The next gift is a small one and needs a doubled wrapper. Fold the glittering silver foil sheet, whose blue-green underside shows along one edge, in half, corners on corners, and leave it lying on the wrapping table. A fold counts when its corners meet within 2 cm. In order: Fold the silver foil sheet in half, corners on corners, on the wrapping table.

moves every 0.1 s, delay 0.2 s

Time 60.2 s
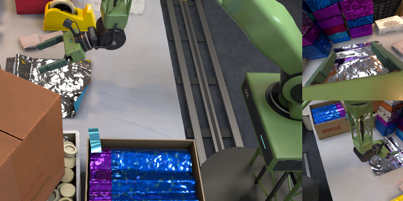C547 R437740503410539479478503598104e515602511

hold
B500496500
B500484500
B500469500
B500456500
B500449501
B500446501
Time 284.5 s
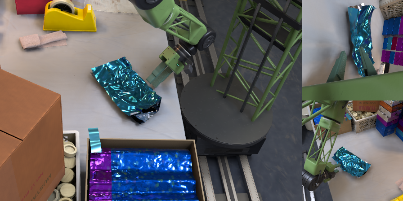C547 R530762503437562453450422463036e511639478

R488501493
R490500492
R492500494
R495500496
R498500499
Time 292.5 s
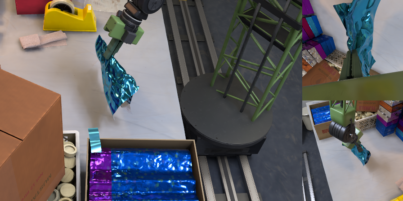C547 R491727492455583468575555537002e507558503

R495501499494494517500
R496502499494494515500
R497502499495495513500
R498501500496497509500
R498500500497498505500
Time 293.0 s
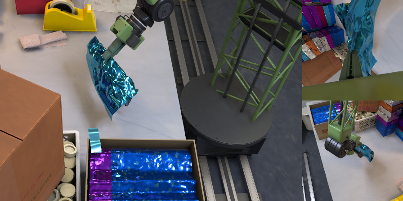C547 R489728491439563453552577537002e500575502

hold
R500500500500499501500
hold
hold
hold
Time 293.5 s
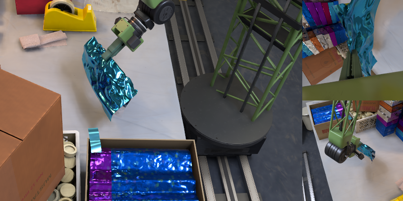C547 R488728491436557449545582536002e497582503

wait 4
R498502499498500503500
R496504498496500506500
R494506496493500509500
R493507495491500512500
R493510496490500514500
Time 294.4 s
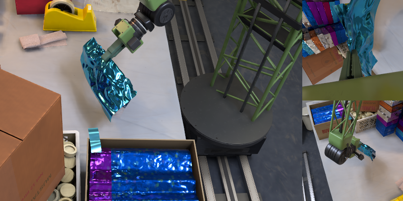C547 R487729491434554447542584533002e496586503

R495513497489500514500
R497514498489500514500
R498514498491500513500
R498511499493500510500
R499508500495500507500
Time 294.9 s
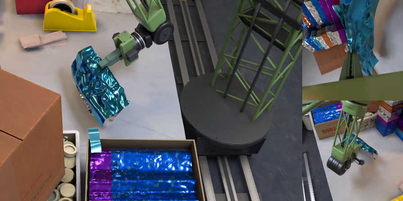C547 R485734489425527440521596516002e492612501

hold
hold
hold
hold
hold
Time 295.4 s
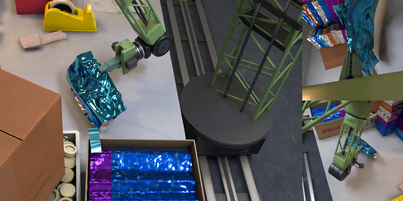C547 R484738488423514438511599509002e492624501

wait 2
R505505503501500498500
R511510507503500496500
R516514510504500494500
R519517512505500493500
R520519513506500493500
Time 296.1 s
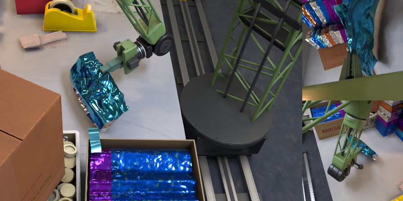C547 R487741490423519439515598512002e492626501

R520520513506499493500
R520521514506499492500
R520521514506499492500
R521520513506499491500
R521519513507499491500
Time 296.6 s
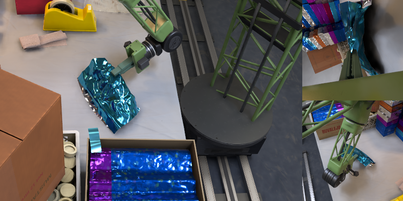C547 R497750497427534441526594521002e491630502

R520519514507499491500
R519519513507499491500
R515516510506499492500
R511511507505499494500
R506506504
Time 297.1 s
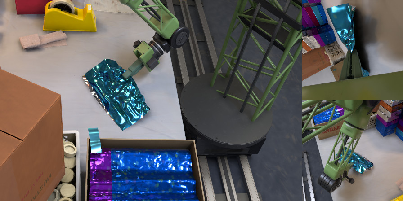C547 R507760505434552445540586533002e491635504

hold
hold
hold
R505500504500500500522
R511499509
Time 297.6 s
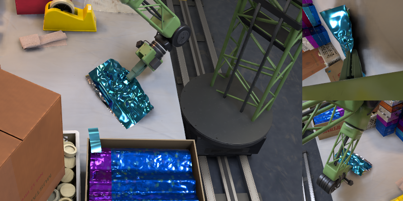C547 R510763507438557447544582537002e490635504

R517498514500500499500
R521496516501500498500
R522493516503500497500
R520490514505500495500
R515484511507500492500
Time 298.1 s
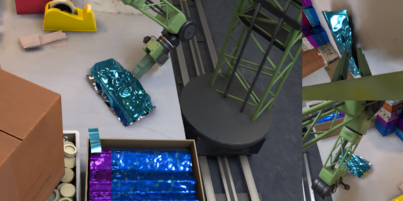C547 R518762513439559448545580538024e489639506

R510480508508500490500
R506482504506500491500
R503487501504500494500
R501493500503500497500
hold
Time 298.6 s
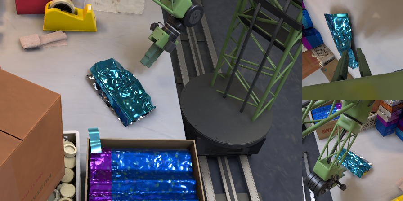C547 R524754518448573455556569547024e489625506

hold
R499500500
hold
hold
R494498500501501498500
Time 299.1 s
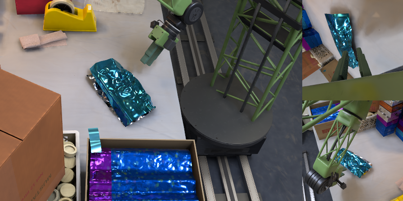C547 R524752518449574457557567548024e490620505

R486495500502501497500
R477492499504501495500
R470492499505502493500
R464493499506502491500
R460496499507502490500
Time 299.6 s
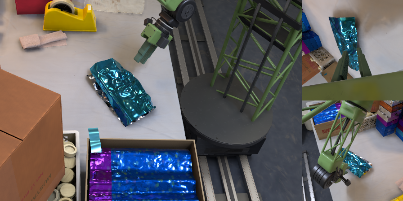C547 R515750517453580462562560551024e488603509

R458499499509502490500
R458502500509503490500
R459504500509503490500
R459506500509503490500
R460508499509502490500
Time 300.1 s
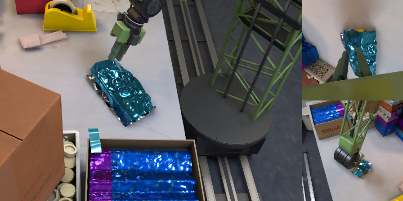C547 R493750516467592477573540555024e489580518

R462511500509502489500
R469516500508502490500
R478519499506501491500
R487518499504500493500
R492513500502500496500
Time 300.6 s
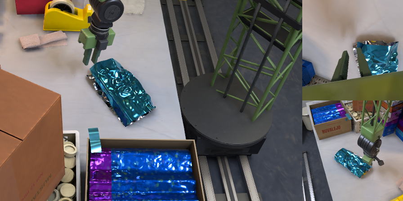C547 R476756515482598491580520557024e488578521

R497507500
hold
R500500500500500500500
hold
R500500499
R500503495501502498500
R500507492502504495500
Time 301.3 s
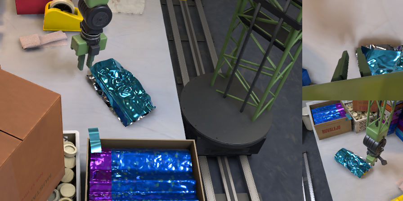C547 R473761515488599494581513557024e486583522

R500511491502504494500
R500513493502504494500
R501513496501503496500
R501513498
R501510499
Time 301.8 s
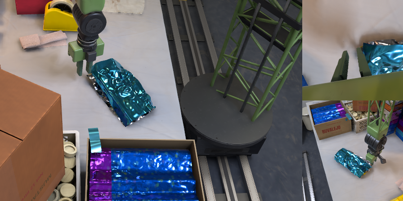C547 R473766511496600498585505552024e487588518

R501507499
R501506499
R501506499
hold
hold
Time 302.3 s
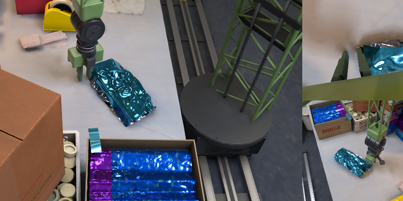C547 R474770511496600498585504552024e486592517

R500502500
hold
hold
hold
hold
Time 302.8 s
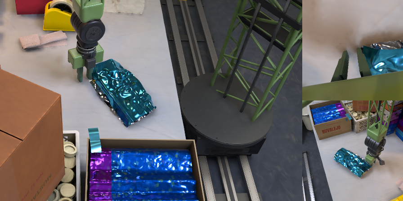C547 R474771511496600498585504552023e486592517

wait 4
R499493499
R499483499
R503472501
R509467505500499501500
R520471511500498501500
R530480517500497500500
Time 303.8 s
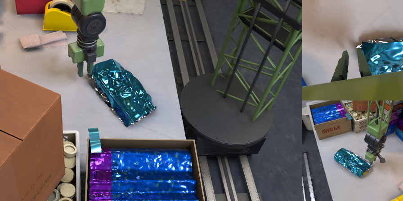C547 R475762511496600498585505552024e488586518

R537490520501497499500
R539496521501497498500
R540500522502497497500
R538502521502497497500
R530510516501497497500
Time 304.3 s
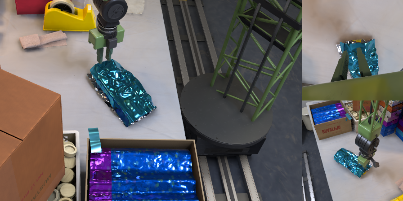C547 R492755521497600498582503557024e490576520

R520518511
R510520506
R504517502
R501514500
R499514500
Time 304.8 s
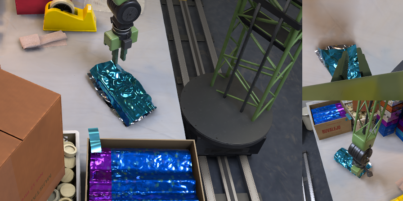C547 R503762528500600500581500559024e487583520

R499514499
R499513499
R499512499
R499511500
R499507500
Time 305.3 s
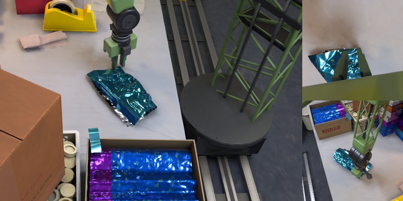C547 R503769528500600500581500559024e486591519

hold
hold
hold
hold
hold
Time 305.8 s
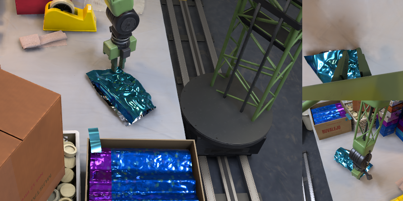C547 R503771528500600500581500559024e485594519

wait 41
R500495500
R501487501
R501480502500500502500
R500477503499500503500
R498476502498500504500
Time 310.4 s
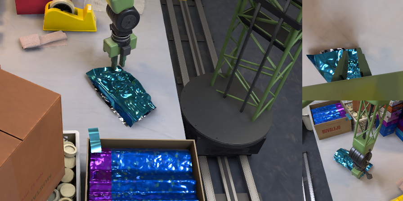C547 R503766528499600500581501559024e486589520

R497477503498500505500
R498480502498500505500
R498485501498500503500
R499493501
hold
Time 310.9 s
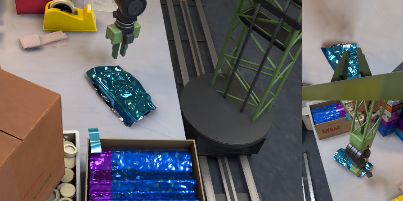C547 R502755529491600496580509559024e487580522

R500500500
hold
R500499499500500501540
R501495494500500500540
R503491486500500499540
R504491476500500498540
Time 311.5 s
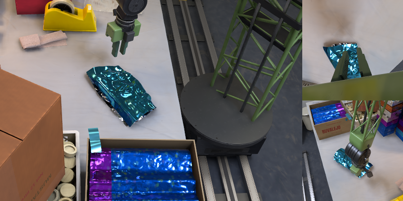C547 R502754529491599495580510559024e488578523

R506494469501500497538
R508497463501500496500
R508500460502500496500
R508503459502500497500
R508506460502500497500
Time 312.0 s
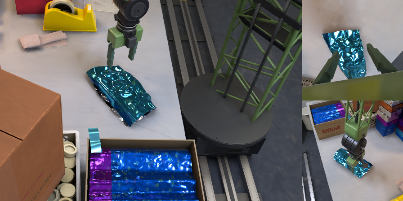C547 R505751516495600496581506559082e496573511

R508513468502500497500
R506520477
R503521488
R501518496
R500514500
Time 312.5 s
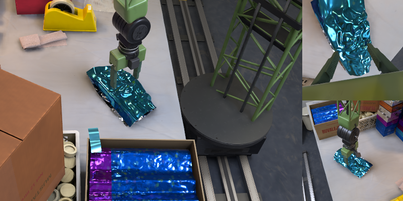C547 R509756498500600500581500559082e505577494

R500514501
R500513500
R500512500
R500512500
R500511500
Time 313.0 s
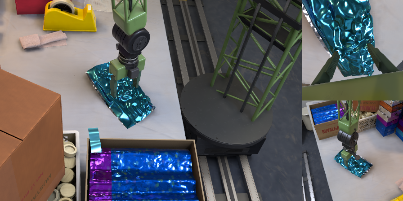C547 R510764497500600500581500559082e504586492

R500507500
hold
hold
hold
hold
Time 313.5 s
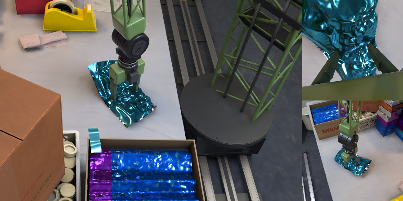C547 R510768497500600500581500559081e503589491

hold
hold
hold
hold
hold
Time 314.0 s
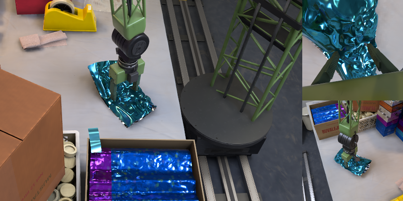C547 R510768497500600500581500559081e503589492

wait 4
R500495500
R500488500
R500479500499500501500
R500474500498500503500
R500473500496500506500
R501473499494500508500
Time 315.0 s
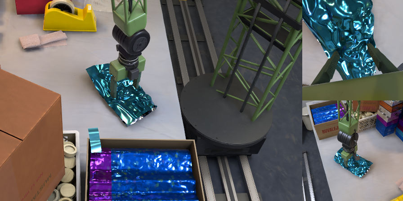C547 R510763497499600500581501559082e504585492

R502474499494500509500
R502474500494500509500
R503480500495500508500
R502486500496500506500
R501493499
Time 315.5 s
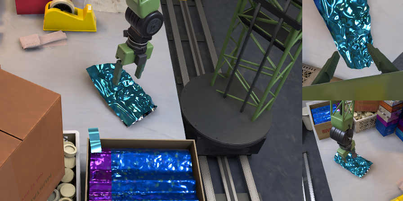C547 R511749497486598490579518558082e507572494

hold
hold
hold
hold
R499501493501500498500
R498501483502500496500
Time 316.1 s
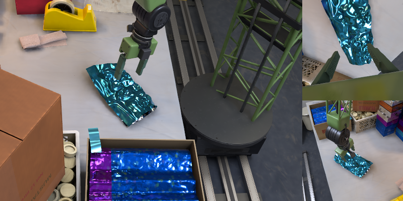C547 R511745496480597486578524557082e509569494

R495501472504500495500
R494503465505500493500
R492505459506500491500
R491506459506499491500
R493504471504500494500
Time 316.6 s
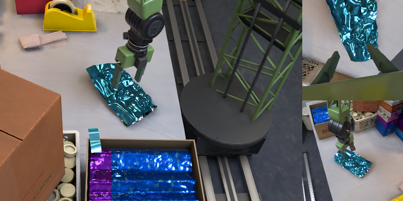C547 R510746486488599491580515558082e514568488

R497502486502500497500
R498501494501500498500
R499502493
R499502492501500499500
R499502493501500498500
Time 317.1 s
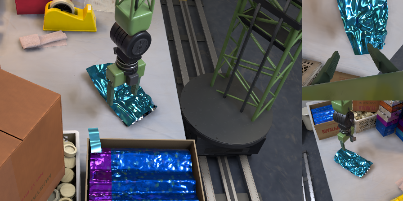C547 R507748473498600498581503559082e518569483

R497501494502500499500
R498502495502500499500
R498502494
R498502493501500499500
R498501493501500499500
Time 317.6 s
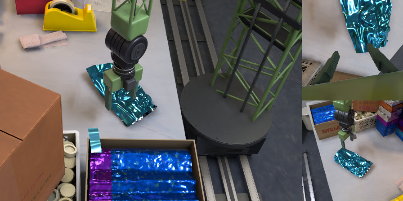C547 R507749469501600501581499559082e519571481

R499501494501500498500
R499501494
R497505489502500498500
R493512476505500495500
R489518466507500492500
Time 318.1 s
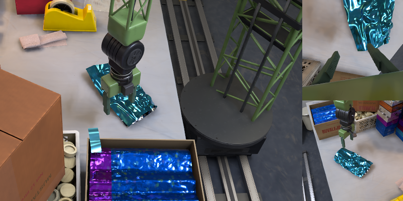C547 R506749466503600503581496559082e520573479

R489521467507500492500
R492518473506500494500
R494514481504500496500
R496509489502500498500
R498504496
